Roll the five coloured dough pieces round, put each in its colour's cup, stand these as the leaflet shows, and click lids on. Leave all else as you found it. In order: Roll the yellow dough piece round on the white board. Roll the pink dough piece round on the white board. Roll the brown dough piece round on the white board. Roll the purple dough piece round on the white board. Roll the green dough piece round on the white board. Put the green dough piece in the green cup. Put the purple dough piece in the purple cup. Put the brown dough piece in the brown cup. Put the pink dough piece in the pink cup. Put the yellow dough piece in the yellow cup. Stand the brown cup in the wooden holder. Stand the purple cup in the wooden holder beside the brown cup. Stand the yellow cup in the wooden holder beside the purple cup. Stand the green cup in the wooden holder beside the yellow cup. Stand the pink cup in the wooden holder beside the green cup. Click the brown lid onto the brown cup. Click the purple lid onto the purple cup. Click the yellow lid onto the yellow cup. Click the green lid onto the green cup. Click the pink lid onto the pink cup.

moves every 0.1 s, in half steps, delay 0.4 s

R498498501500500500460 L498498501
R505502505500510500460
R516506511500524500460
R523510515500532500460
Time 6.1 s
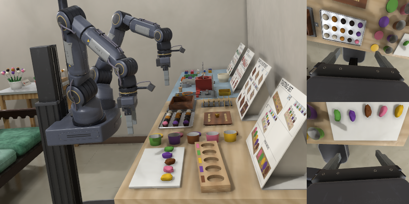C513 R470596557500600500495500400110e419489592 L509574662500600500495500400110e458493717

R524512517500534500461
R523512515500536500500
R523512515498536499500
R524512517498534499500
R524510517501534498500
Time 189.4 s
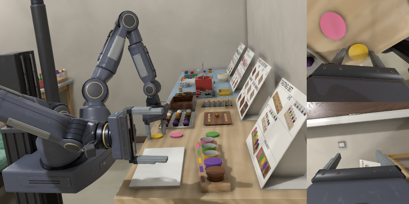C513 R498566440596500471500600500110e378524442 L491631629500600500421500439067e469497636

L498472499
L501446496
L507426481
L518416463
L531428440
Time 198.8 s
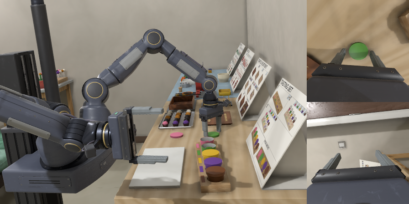C513 R498566440596500471500600500110e377524442 L554630616500600500421500439077e497520631

hold
hold
hold
hold
hold
hold
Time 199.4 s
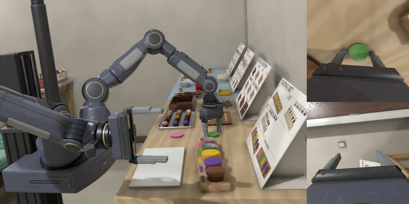C513 R498566440596500471500600500110e377524442 L555630616500600500421500439077e497521631

hold
L498494501
L498474501
L497448497
L495428482
L491418464
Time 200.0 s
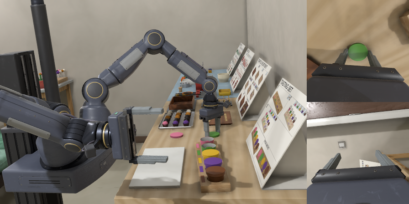C513 R498566440596500471500600500110e377524442 L555630616500600500421500439060e497520631

L485428440
L480446422
L477462409
L476478404e499490466
L475490402
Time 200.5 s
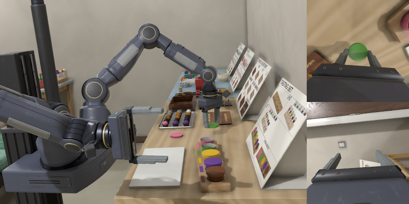C513 R498566440596500471500600500110e377524442 L553614611500600500421501439060e490511628

L477496403
L477498403
L476498404
L477498415
L482498429
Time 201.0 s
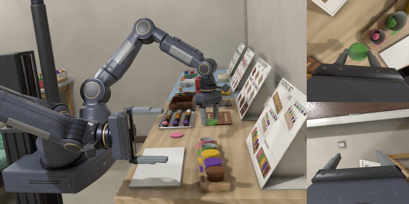C513 R498566440596500471500600500110e377524442 L547607585500600501421500439060e490508617

L484500438
L486500446
L490498462
L493498473498500499500
L493498486
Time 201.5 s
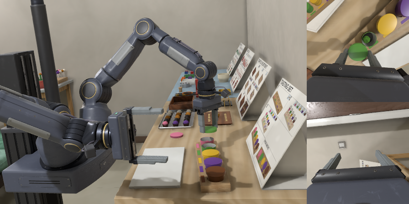C513 R498566440596500471500600500110e377524442 L542607562500600501421500439060e492509605

hold
hold
L499500502
hold
hold
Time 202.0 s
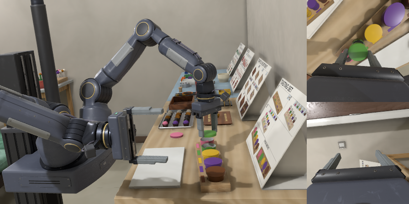C513 R498566440596500471500600500110e377524442 L540607553500600500421500439060e492509601

hold
L499520502
L498542501
L498548501
L498538501
L499528502
L499520502
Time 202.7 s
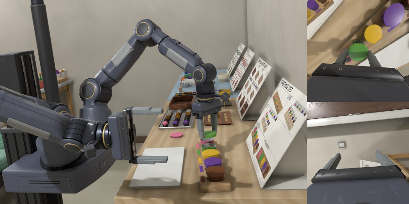C513 R498566440596500471500600500110e377524442 L540610553500600500421500439060e494511600

L499514502
L499514502
L497516503
L497518503
L497518503
